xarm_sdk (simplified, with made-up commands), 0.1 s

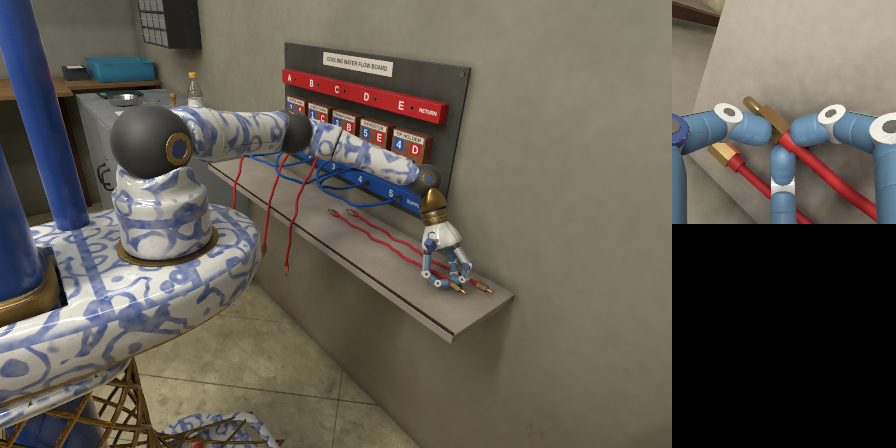R 612 -205 774, -2 -52 -86, 5 86 -52, 14, tips 0 -18 131, 12 6 132, -12 6 132. Base. Camera -85 -627 1314, 56 69 -46, 79 -61 4
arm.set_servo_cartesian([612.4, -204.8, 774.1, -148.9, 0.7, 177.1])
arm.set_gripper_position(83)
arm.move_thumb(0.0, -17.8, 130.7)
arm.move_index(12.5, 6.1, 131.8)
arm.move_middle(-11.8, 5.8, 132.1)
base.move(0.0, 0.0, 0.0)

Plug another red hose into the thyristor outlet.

arm.set_servo_cartesian([602.1, -204.4, 810.2, -147.7, 0.6, 180.5])
arm.set_gripper_position(1)
arm.move_thumb(0.0, -17.2, 130.6)
arm.move_index(8.0, 4.6, 128.8)
arm.move_middle(-6.8, 3.8, 129.1)
base.move(0.1, 0.0, 0.0)
